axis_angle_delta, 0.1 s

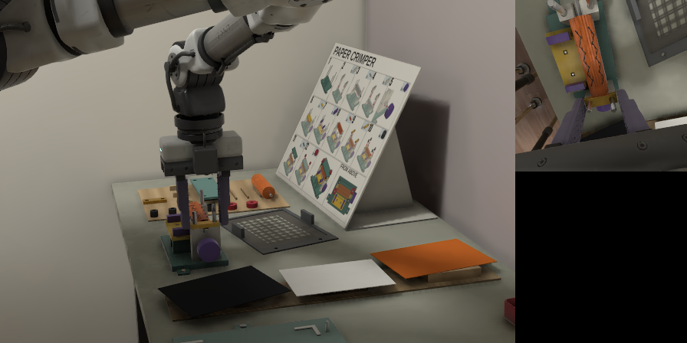R 479 219 796, 0 0 -100, 99 11 0, 44. Base. Camera 429 -958 1191, 10 96 -27, 99 -12 -3

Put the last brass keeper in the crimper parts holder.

position: 0.0 0.0 0.0; gripper: 3.7
base: 0.0 0.0 0.0
